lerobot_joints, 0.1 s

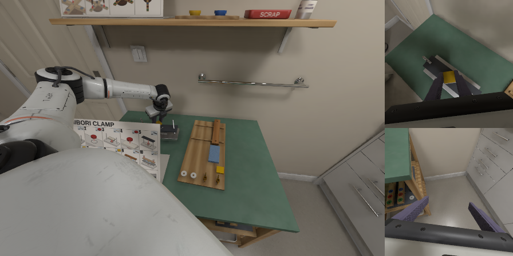R joints -30 18 20 121 -140 52 -21, 395 -357 790, 70 12 -71, 17 -99 0, 128. L joints 97 76 -118 90 -117 74 106, 434 611 892, 6 46 -88, 99 -12 0, 35. Torso joints 401. Base. Head 42 42. Camera 132 56 1377, 55 50 -67, 67 -74 0
{"right_j1.pos": -30.4, "right_j2.pos": 18.2, "right_j3.pos": 19.8, "right_j4.pos": 120.8, "right_j5.pos": -140.1, "right_j6.pos": 52.3, "right_j7.pos": -21.1, "right_grip.pos": 100, "left_j1.pos": 96.9, "left_j2.pos": 75.9, "left_j3.pos": -117.8, "left_j4.pos": 90.1, "left_j5.pos": -117.0, "left_j6.pos": 74.5, "left_j7.pos": 105.8, "left_grip.pos": 27, "t1.pos": 401.4, "forward.pos": 0.0, "left.pos": 0.0, "turn_left.pos": 0.0, "pan.pos": 42.0, "tilt.pos": 42.0}

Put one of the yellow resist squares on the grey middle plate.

{"right_j1.pos": -30.4, "right_j2.pos": 18.2, "right_j3.pos": 19.8, "right_j4.pos": 120.8, "right_j5.pos": -140.1, "right_j6.pos": 52.3, "right_j7.pos": -21.1, "right_grip.pos": 100, "left_j1.pos": 94.9, "left_j2.pos": 75.2, "left_j3.pos": -118.2, "left_j4.pos": 89.6, "left_j5.pos": -117.5, "left_j6.pos": 72.4, "left_j7.pos": 107.2, "left_grip.pos": 21, "t1.pos": 401.4, "forward.pos": -0.1, "left.pos": 0.1, "turn_left.pos": 0.0, "pan.pos": 42.0, "tilt.pos": 42.0}
